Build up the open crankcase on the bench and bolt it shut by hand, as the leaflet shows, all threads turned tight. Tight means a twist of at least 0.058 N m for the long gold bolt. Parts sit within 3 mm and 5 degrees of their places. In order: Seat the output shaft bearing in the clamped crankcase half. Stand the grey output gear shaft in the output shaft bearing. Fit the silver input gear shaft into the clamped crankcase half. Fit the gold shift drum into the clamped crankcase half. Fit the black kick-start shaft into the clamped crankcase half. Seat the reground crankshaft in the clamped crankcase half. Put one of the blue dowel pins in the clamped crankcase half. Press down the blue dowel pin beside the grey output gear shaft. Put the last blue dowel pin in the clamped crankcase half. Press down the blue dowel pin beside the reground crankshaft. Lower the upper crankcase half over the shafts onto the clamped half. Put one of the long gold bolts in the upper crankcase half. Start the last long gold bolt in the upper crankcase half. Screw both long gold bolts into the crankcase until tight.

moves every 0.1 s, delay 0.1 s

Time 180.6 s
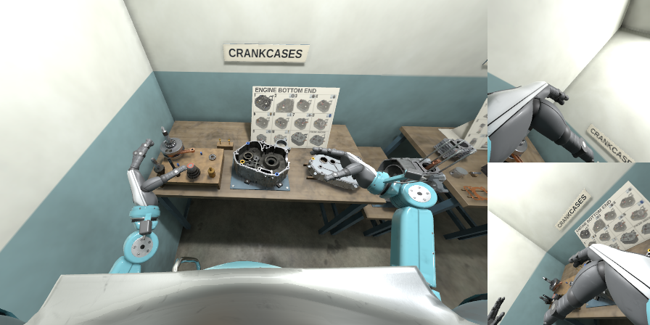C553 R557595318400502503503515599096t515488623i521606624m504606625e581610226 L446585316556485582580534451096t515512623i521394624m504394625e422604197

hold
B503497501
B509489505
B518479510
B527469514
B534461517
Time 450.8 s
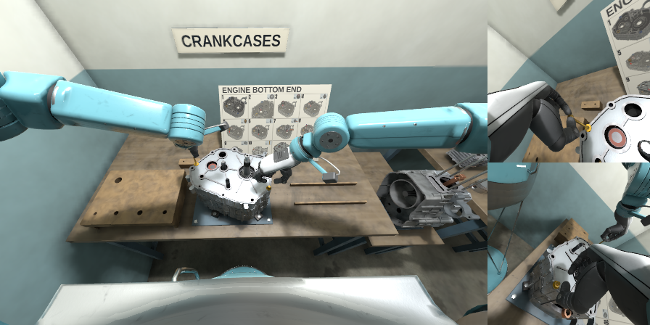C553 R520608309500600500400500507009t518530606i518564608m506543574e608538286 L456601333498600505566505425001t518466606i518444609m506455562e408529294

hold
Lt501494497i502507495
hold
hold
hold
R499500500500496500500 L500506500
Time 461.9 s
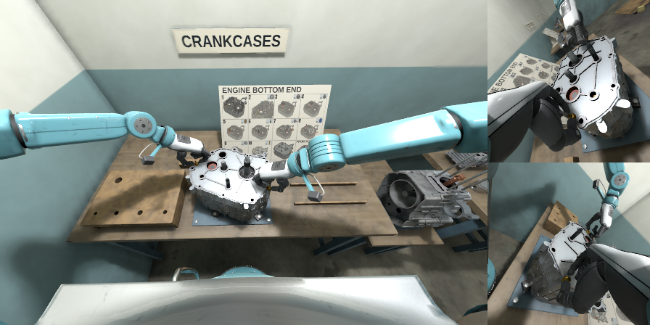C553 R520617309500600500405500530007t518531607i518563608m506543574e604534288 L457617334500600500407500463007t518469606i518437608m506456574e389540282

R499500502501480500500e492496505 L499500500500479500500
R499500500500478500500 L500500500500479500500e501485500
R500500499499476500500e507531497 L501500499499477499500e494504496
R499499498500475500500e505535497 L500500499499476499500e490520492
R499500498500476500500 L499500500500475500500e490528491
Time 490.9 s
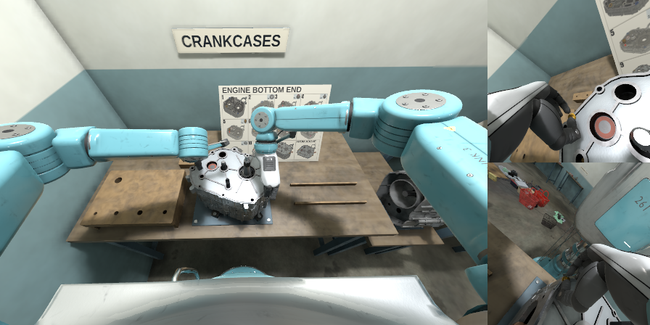C553 R519617308500600499503499400004t518533606i518561608m506543574e572546302 L456617333500600500566500425004t518467607i518440608m506456574e405553291

Ri500495500 Li500505500
Ri500495500 Li500505499
Rt500501499i500499499 Lt500498499i500502499
Rt500504498i500498498m500500498 Lt500496498i501503498m500500498
Rt500505498i501497498m500500497 Lt500495498m500500497
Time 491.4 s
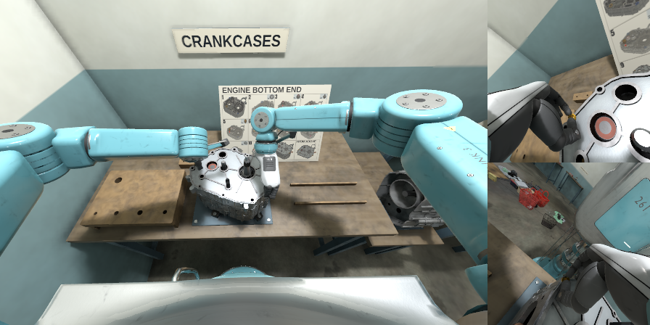C553 R519617308500600499502499400002t518533606i519555608m506543574e572546302 L456617334500600500566500425002t518467607i519445608m506456574e405553291

Lt500495498i501506497m500500497
R499501500500512500500t500503499m500500497 L500501501500512500500t500494497m500500497
R499501501501534500500m500500497e526500494 L500501502500534500500i501507496m500500497e476488489
R499501501501550500500m500500497 L500501502500550500500t501493497i502508496m500500497
R500501502500556500500e546498485 L501501502500555500500e463483477
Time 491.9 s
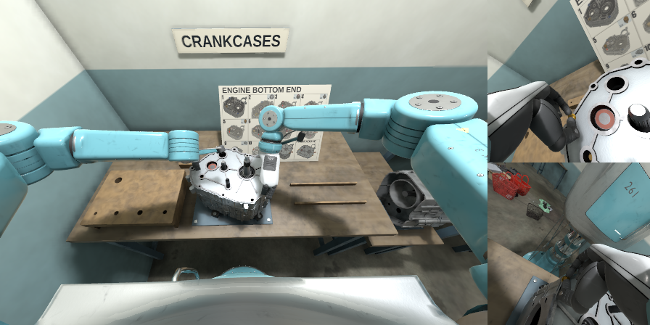C553 R519617308500600501472501404001t518534606i519556608m506543569e577546301 L456617334500600500540500408001t517466607i519445608m507456569e400551289

R500501502499556501500 L501501501500556500500t501492496i501509495m500500497
R500501502500556501500e543491481 L502502500500557500500e476482481
R501501502500550501500 L501502500500551500500t501491495i501510494m500500497
R501501501499539501500 L501501500500539499500e496478498
R501501501499530500500m500500501e513482493 L501501500500530499500t501490495m500499498
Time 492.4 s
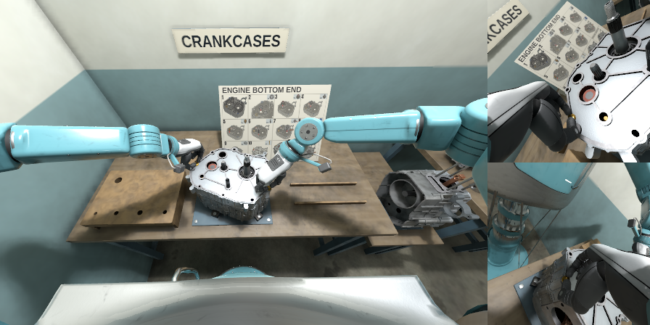C553 R519617309500600500405500468001t518534606i519556608m506543568e599543292 L457617334500600500448500415001t518466607i519445609m507456565e386542280

R501501501500527500500 L501502499500527500500
R501501501501525500500e499474500 L500501500500525500500
R500501501500523500500 L500501500500522500500e503499503
R501501501500521500500e491474503 L500501501500520500500
R501501500499520500500 L500501500500520500500e498523498
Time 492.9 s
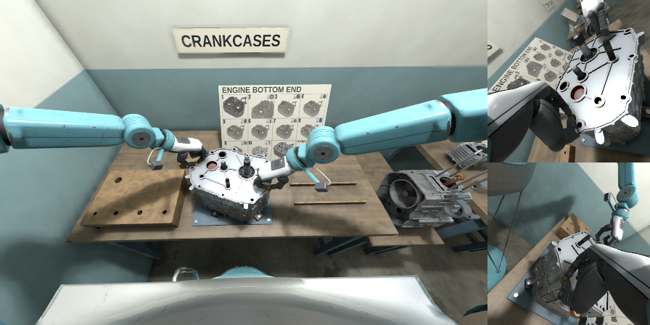C553 R519617310500600500401500514001t518534606i519556608m506543569e601531291 L457617334501600500416500446002t518466607i519445609m507455564e388534282

R500501499499519500500 L500501500500521501500e498527497
R500501500500520500500 L500501500500521501500
R501502500500529500500t501503498i500495497 L500501500500529500500e509525505
R501502500500541499500 L500501500500541500500
R502502500500551500500t502504498i501494497m500501499e497540498 L500502499500550500500
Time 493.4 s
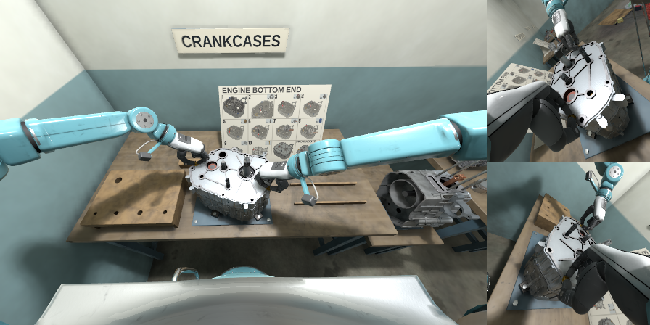C553 R520617310500600500416501554000t517534606i518556608m506543569e606538288 L458617334500600499401500488002t518466607i519445609m507455564e389546282

R502501500501555500500 L500502499500554500500
R502501500501556500500t501505498i501493496m500501498e469532514 L500502499500556500500
R501501500500557500500 L500502499500556500500
R501501499500557500500e453530516 L499502499501557501500e554497523
R501501499500557499500e450525515 L499502499501557501500
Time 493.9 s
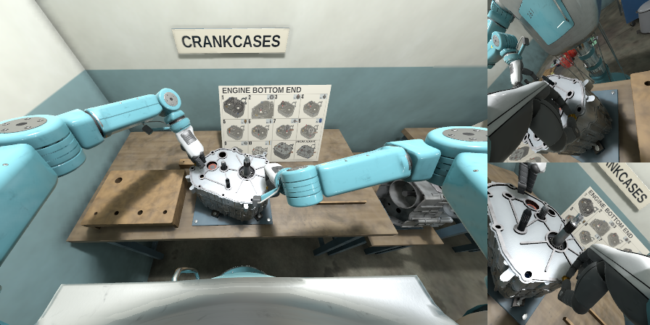C553 R520618310499600500499500600001t518534606i519556608m506545567e596556291 L458617333501600500435501576001t518466607i519445609m507455564e411552294

R501501499500544499500e459513511 L499501499500544501500t500492496i502508495m500500499
R500501499500523499500 L499501500500522501500t500495498i501506497m500501500
Rt501503499i501496498 L499501501500507502500t500497498i501505497m500501502
Lm500501504
Rm500499502
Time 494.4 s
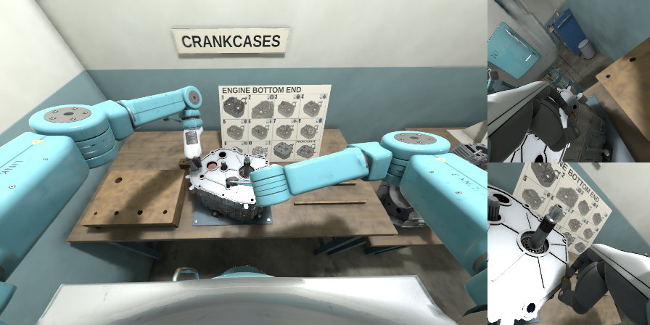C553 R521617309499600501548500588001t517534606i519556608m506545567e581563296 L458617333500600499481501598001t518466607i519445608m507456565e426551299

hold
R500501500 Lm500500502
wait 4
Rt500501499i500497498 Lt500498499i500503499
Rt500501500i500499500 Lt500499500i500501500
Rt500499500i500501500 Lt500501500i500499500
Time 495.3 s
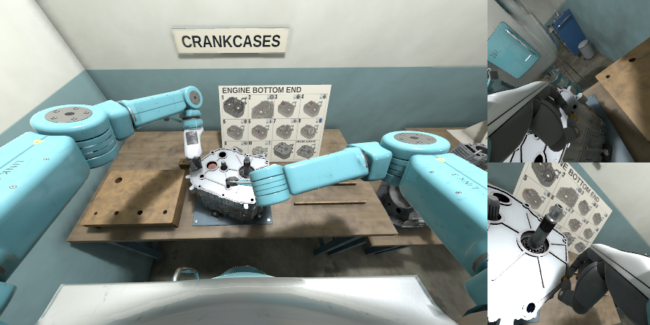C553 R521617309500600500548500588001t518534606i519556608m506544568e580563296 L458617333500600500481500598001t518466607i519445608m507456569e427551299

Rt500498500i500502500 Lt500502500i500498500
Rt500497500i500503500 Lt500503500i500497500
Rt500497500i500504500 Lt500503500i500497500
Ri499505501 Lt500503500i500496500
Ri499505501 Lt500501500i499495500m500500502
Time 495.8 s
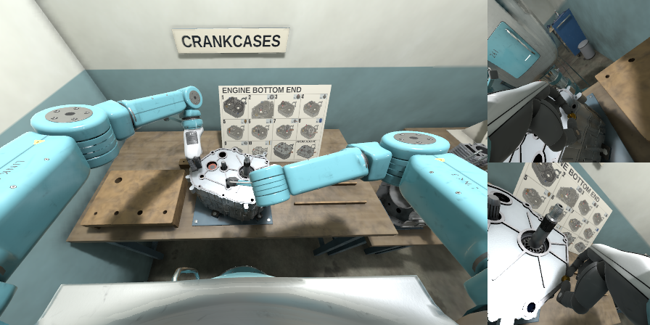C553 R521618309500600500548500588005t518531606i519558608m506544568e580563296 L458618333500600500481500598005t518469607i519442608m507456569e427551299

Lt500499500m500500504
Lm500500504
R500500501500490500500i500502501e505485504 L500500500500490500500m500500503
R500501502500469500500e521469503 L500500501500468500500m500500502
R500501502500452500500 L500500502500451500500
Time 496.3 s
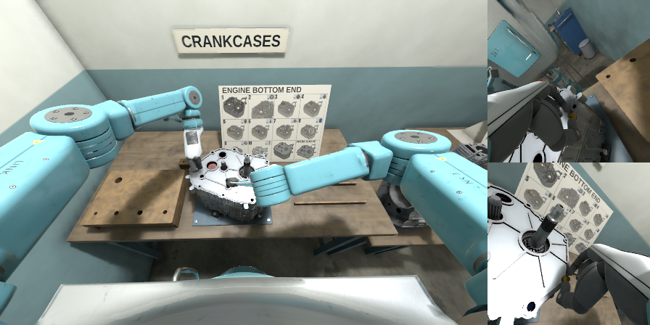C553 R521618309500600500547500588007t518530606i518562608m506544568e581560296 L458618333499600500479500598008t518469607i518437608m507456572e426551299

R499501500499445500500 L500500502500445500500e448498482
R498501500499444500500 L500500501500444499500t499500500
R498500500500444500500i500500501 L499499502501444499500
R499500501500444501500t500501500i500501500m500500502 L499500501500444499500e453491472
R499500500499445501500i500500499m500500504 L499499501500445499500
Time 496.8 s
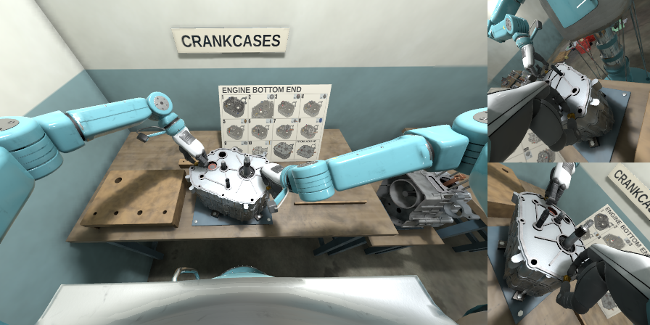C553 R520618309501600500452501588008t518530606i518563609m506544568e601545290 L458618334499600500407499537008t518469607i518437608m507456574e400550289

R498499501500453501500m500500504e494456504 L499499501501452499500e472480481
R498498502500470501500m500500503 L500499501501469499500
R499499502500484501500m500500502 L500500500500484499500
R500500501499490501500 L500501499500490499500
R500500500499490500500m500500501 L500500500500490500500
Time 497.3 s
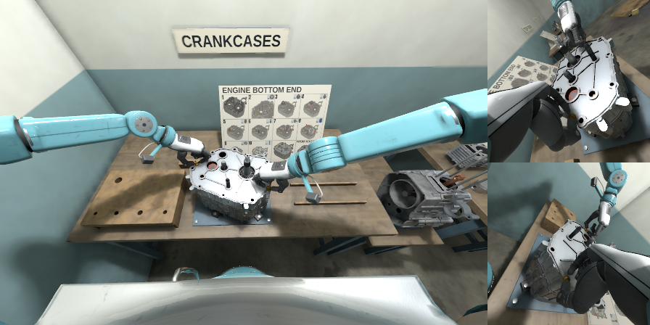C553 R520618309500600500408500538007t518531606i518563608m506543573e601528290 L458617334500600500405500470008t517469607i518437608m507456574e388543281

R499500500500490500500 L499500500500490500500
R500501499500490499500e480480507 L499500500500491500500e500490501
R500500499500491499500e482484505 L500500500500491500500e500491501
R499500502501491500500e498502501 L500500501500490500500e501496501
R499500502500491500500 L500500500500490500500e500492500
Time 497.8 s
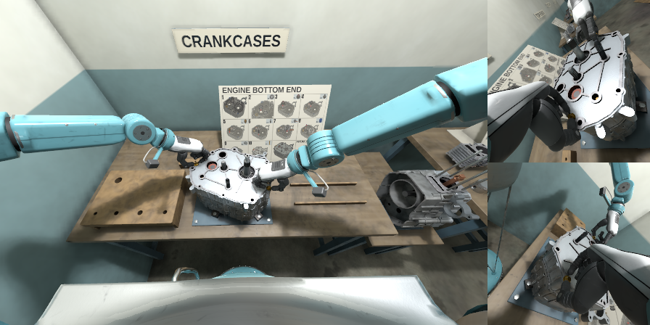C553 R519618309500600500402500519007t518531606i518563608m506543574e591518294 L457617334500600500412500452008t517469607i518437608m507456574e387539281

R500500499499490500500 L499500500500490500500
R501500499500488500500 L500500499500489500500i499501500
R500500499500482500500e517537494 L499500499500483500500e496506496
R499500499500475500500e513542495 L499501499499475500500
R500501499500471500500 L499501500500471500500
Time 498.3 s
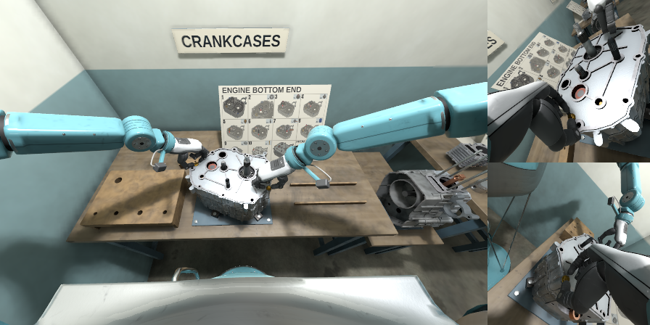C553 R519618309500600500400500497007t518531606i518563608m506543574e600532291 L457618334500600500425500434007t517469607i518437608m507456574e387537280

R500500500500467500500 L499501501500467500500
R499500499500458500500 L498501501500457500500i500499500
R500501497500449500500i500498499 L498501500500448500500e516519512
R501501496500444500500 L499500499501444500500
R501501498500443500500e454504517 L500500499501444501500
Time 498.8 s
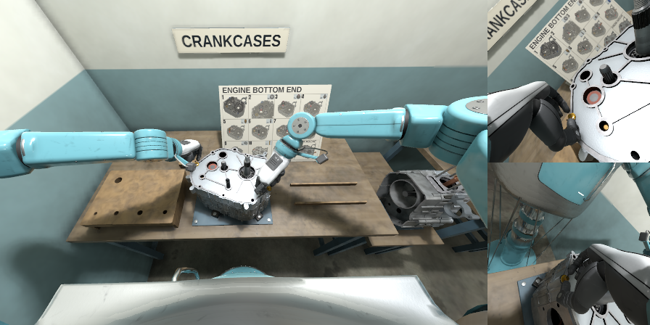C553 R519617309500600500419500442007t518531606i518564608m506543574e593545295 L457618334500600499475499403007t517469607i518438607m507456574e389547281

R500501499500444499500 L499500499500444501500e540516525
R500500499501451499500 L499500498500450501500
R501500500501471499500 L500500497500471501500
R501500500 L501501498499490500500
hold
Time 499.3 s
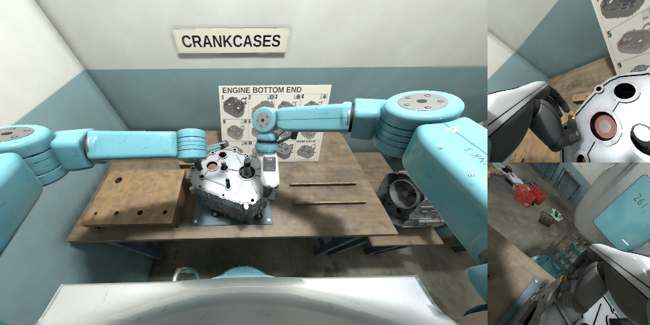C553 R519618308500600499501499400007t518531606i518562607m506543574e573546301 L456618333500600501565500424008t517469607i518437608m507456574e405554290

R500500500500500500500
L500500500
hold
Rt500503500i500497500 Lt500496500i500504500
Rt500504500i500495500 Lt500495500i500505500
Rt500504500 Li500505500
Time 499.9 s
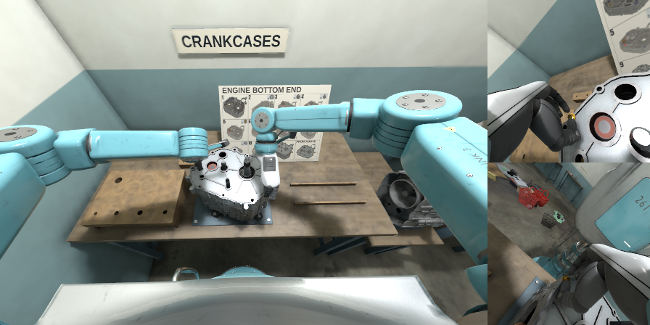C553 R519618308500600499502499400006t518532606i518562607m506543574e572546302 L456618333501600500566500425007t517468607i518438608m507456574e405555291

Rt500499500i501495500 Lt501502500i501505500
Ri501495500 Li501505500
Ri500495500 Li501505500
Ri500499500 Lt500500499
Rt500504498i500498498m500500499 Lt500496498i500503498m500500499
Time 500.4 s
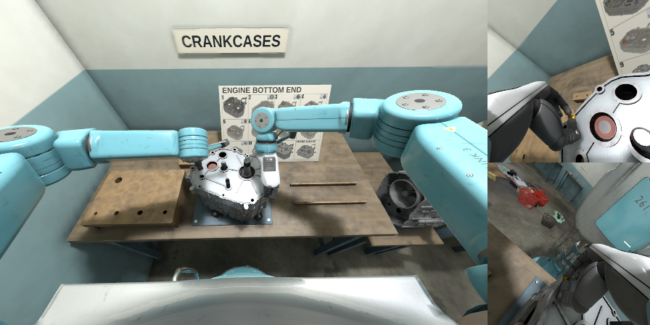C553 R519618308500600499502499400002t518532607i519555608m506543574e573546302 L456618333500600500566500425003t518468607i519445608m507456574e405555291

Rm500500497 Lm500500498
Rt501504498i501497498 Lt500495498i501504497m500500497
R500500500500506500500t500504499i501495498m500500497 L500500500500507501500i501505497m500500497
R499501501500526500500m500500497e520499496 L500501501500527500500t500496498i501506497m500500497e481490492
R499501501500546500500m500500497 L500501502500545500500t500495498m500500497
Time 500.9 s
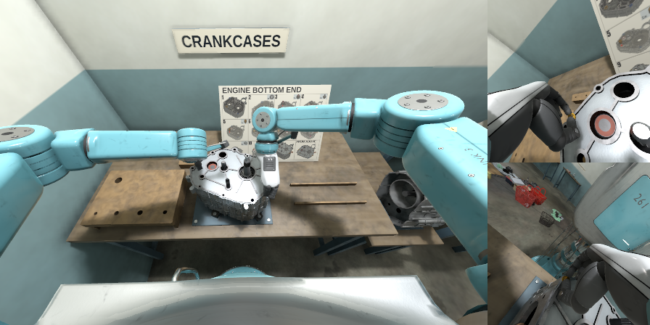C553 R519618308500600500494500400001t518534606i519555608m506543571e573546301 L456617333500600500559500419001t518466606i519445608m507456571e404554290

R500501502500555500500t500502499m500500497 L500501502500554500500
R500501502500556500500i500497498m500500497e546496483 L501501502500557500500t500494497i501508496m500500497e465483476
R501501502500556500500t501503498m500501498 L501501501500557500500
R501501502500553500500t501504498i501496498e537487482 L501502500500553500500t501492496i502509495m500499498e483478487
R501501502500543501500i501495497 L501502500500542499500
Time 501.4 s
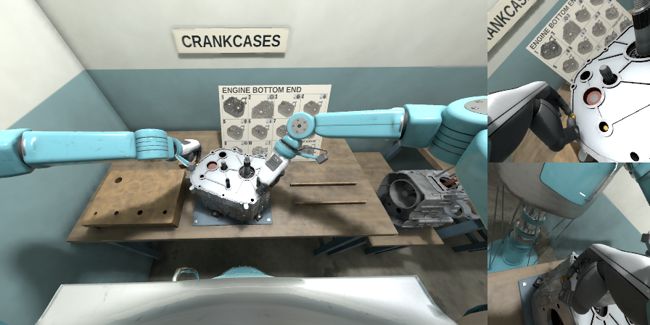C553 R519617309501600500414501449000t517534606i519555608m506544566e594544295 L457617334500600500467500406001t518466607i519445608m507456566e388546280

R501501501500533501500t501505497e515483492 L501502500500533499500t501491495i502510494m500499498e501479502
R501501501500529500500i501494497 L501501499500529500500
R501501501500527500500t501506497i501493496e499473500 L501501500500526500500
R501501501500523500500m500500499 L500501500500523500500e503497503
R501501501500520500500t501507496m500500498e489471504 L500501501500520500500t501490495m500500498
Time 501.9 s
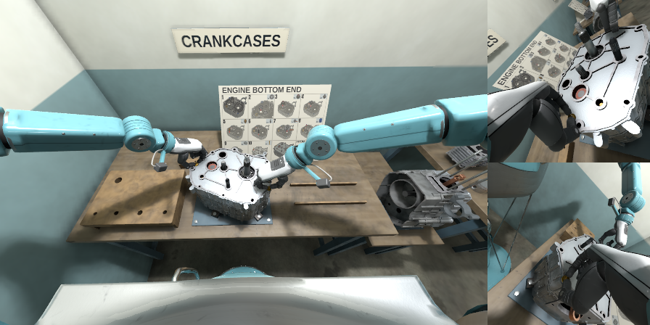C553 R519618309500600500400500504000t517534606i519555608m506544566e602534290 L457617334500600500421500439002t518466607i519445608m507455564e388535281

R501501500500519500500i502492495 L500501500500519500500e498520498
R500501499500518500500t501505497i501493496m500500498 L500501500500519500500
R500500499500519499500t501503498i500497498 L500501500500519501500e501523499
R501500499500523499500t502505498i501495498m500501500 L500502500500523501500
R501500499500535499500t502506498i501494498m500500501 L500502499500535500500e515524509
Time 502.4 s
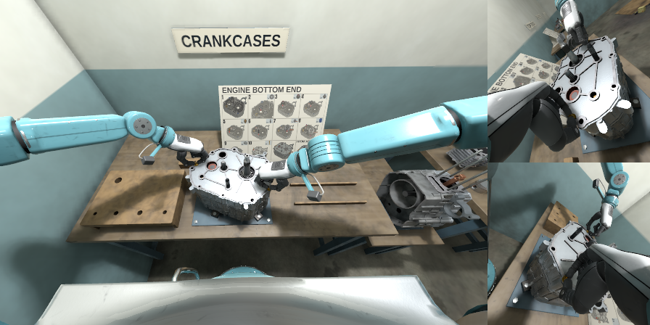C553 R519618309500600499407500538000t517536605i519552606m507544563e603532289 L457617334500600499405500470001t518466607i519445608m507455563e388543281

R502500499500546500500t502507497 L500502499500546500500
R502500499501553500500t502508496i501493496e491538502 L500502499500552500500
R502501499501556500500t502509496i502492496m500500499 L500502499501555500500
R502501499501557500500e463531517 L500502498501557500500
R501501499500557500500 L500502498500557501500e555498525
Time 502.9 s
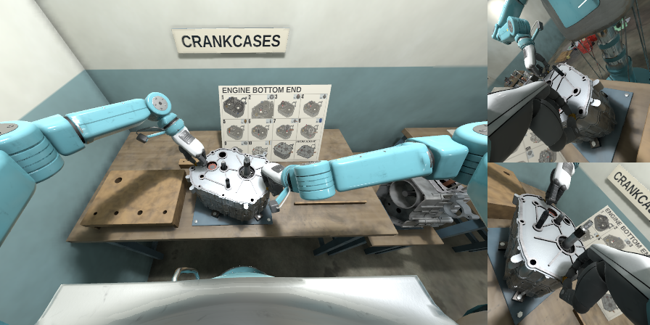C553 R520618310499600500469500595000t516537606i519552607m507544564e602551289 L458617334501600500415501553001t518466607i519445608m507455563e402552290

R501501499500557499500 L499502498500556502500
R501501498499553499500t503510495i502491495e452520513 L499502499500552502500e550495514
R500501498499534499500 L499501499500534501500
R500501499500513498500 L499501500
hold
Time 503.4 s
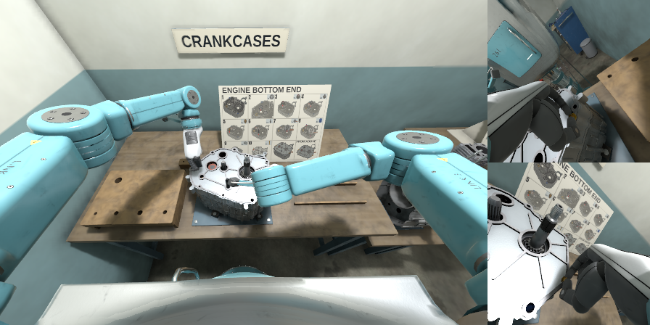C553 R521617309499600501547500588000t516537607i519551608m507545563e581562295 L458617333501600499480501598002t518466607i519445608m507455563e426551299

hold
hold
hold
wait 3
Rt502509496i501493496 Lt500492496i501509496
Rt501503499i501498499e499495502 Lt500497498i501503498
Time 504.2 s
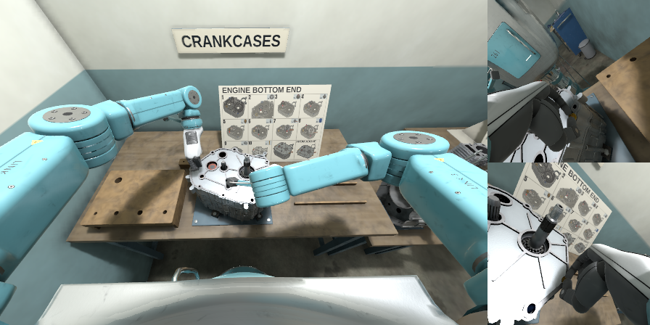C553 R521617309500600501548499588000t516537607i519550607m507544563e580563296 L458617333501600500480501598002t518466607i519445608m507455563e426551299

Rt500499500i499501500 Lt500501500i500499500
Rt500498500i497503501e499495502
Rt500497500 Lt500503500i500498500
Rt500496500i499504501 Lt500503500i499497500
Rt501493502i499508501m500500501 Lt500505500i499495500
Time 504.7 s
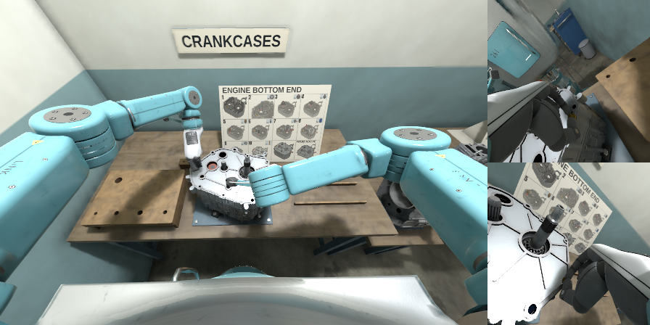C553 R520618309500600501548499588000t516536606i519551607m507544563e580561297 L458618333500600500480500598003t518467607i519444608m507455563e426551299

Rt501491500i498514501m500500502 Lt500503500m500500501
Rt502492500i498516501m500499507 Lt499500500i500496500m500501505
Rt502493500i498515501m500499505 Lt500497500m500502507
R502500502499498500500t501498500m500500506 L500500501500498500500m500502508
R500500501499483500500t500501500i500502501m500500506e512485501 L500501501500480500500m499500506
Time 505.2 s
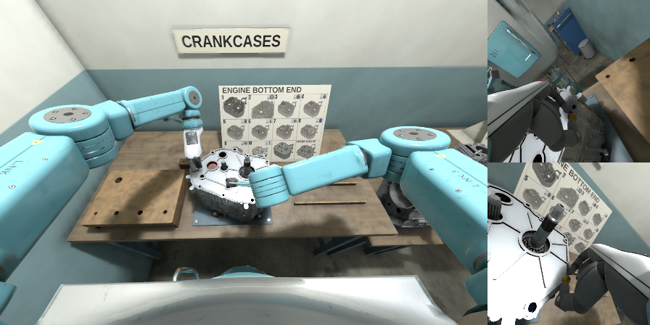C553 R521618309500600501548499588013t518526606i518565607m507543569e580561297 L458618333500600500480500598009t518470607i518438608m507456567e426551299

R500500501500466500500t499505500i500497501 L500501501500459500500m499499504
R500500500500456500500i500496501 L500500502500447500500m500499503e451501485
R499501500500454500500t500504500i500496500 L500499502500444500500
R499501500499454500500t500502499i500498499m500500499 L500499502500444500500m500500501
R499500501499454500500t501505497i501495497m500500497 L499500502500444499500e450494472
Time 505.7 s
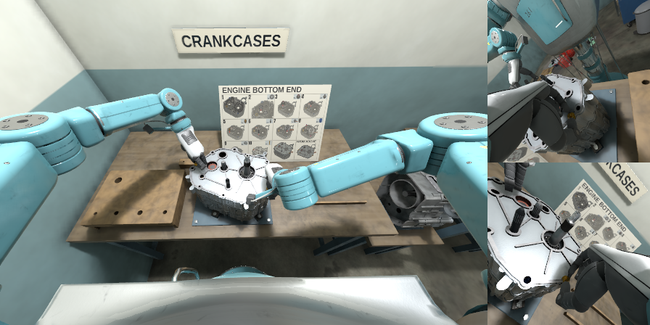C553 R521618309500600500492500600009t517530606i518564608m507543574e593551294 L458618334499600500422499563007t518468607i518437608m506456574e409551293

R499499501500454501500t501508496i502492496 L498500501500444499500
R498500501500455501500t500498501i500501501m500500501e518474490 L498500501501446499500e464481476
R498500501500462501500t499498501i499502502 L499499501501454499500
R499499502499471501500t500497502i499504503 L499499500500464499500
R499500500499476500500t500499501 L500500499500470499500e494479496
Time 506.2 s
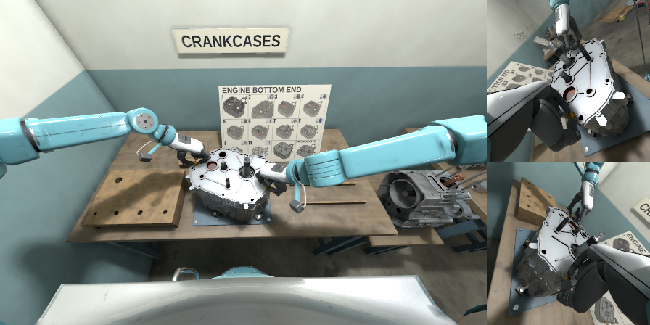C553 R520618309501600501426500568004t518533605i519560606m507543573e605539288 L457618335499600500402499479008t518469607i518437608m506456574e388544282

R499500500500477500500 L500500500500472499500t502499499i499501499e497484498
R499500500500481500500 L500500501500477499500
R499500501499487500500 L499500502500483499500t507499499e496504496
R499500501499490500500 L499500502500486500500t511499499i499502499
R500500500500490500500 L498500502500487500500
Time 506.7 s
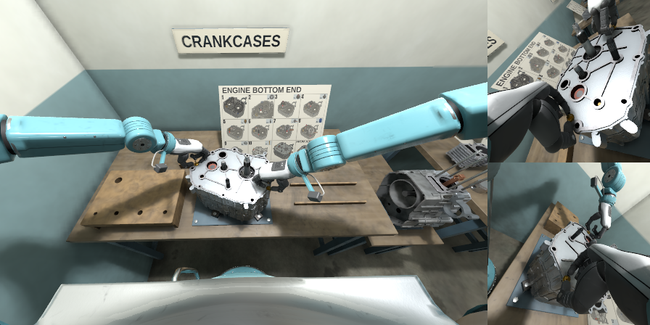C553 R519618309500600500405500531007t518531606i518563608m507543574e598526291 L457618334500600500424500435008t509469607i519437608m506456574e386539280

R500500498499490500500e481480505 L498499502500486500500t514498499
R499500501500491500500e487490504 L497499502500485500500t516498498e497504498
R498500503501492500500 L501500499499486499500t510498498i499500500
R500500500501491500500 L500500500500487500500t499500500
R501500499500490500500 L500501500500488500500t496501501i500499500
